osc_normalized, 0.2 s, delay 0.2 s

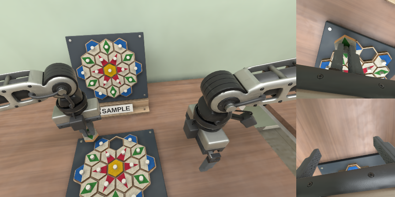R 299 -159 101, 0 0 -100, -100 -7 0, 110. L 388 160 83, 0 0 -100, 20 -98 0, 11. Base. Camera 121 -8 483, 71 -7 -70, -9 -100 0

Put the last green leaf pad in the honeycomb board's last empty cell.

[0.000, 0.000, 0.000, 0.000, 0.000, 0.000, -1.00, -0.035, -0.170, -0.028, 0.004, 0.000, -0.212, 1.00, 0.000, 0.000, 0.000]
